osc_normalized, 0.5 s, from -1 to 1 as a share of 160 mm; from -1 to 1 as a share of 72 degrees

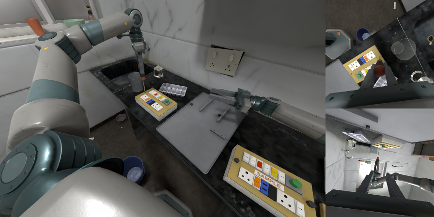R 655 82 1036, -17 99 0, -99 -17 -1, 46. L 604 524 1065, 1 -1 -100, 58 81 0, 30. Base. Camera 123 45 1387, 59 39 -71, 55 -84 0

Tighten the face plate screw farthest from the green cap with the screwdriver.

[0.000, 0.000, 0.000, 0.000, 0.000, 0.000, 0.28, 0.011, -0.006, -0.001, 0.002, -0.004, -0.793, 0.69, 0.000, 0.000, 0.000]
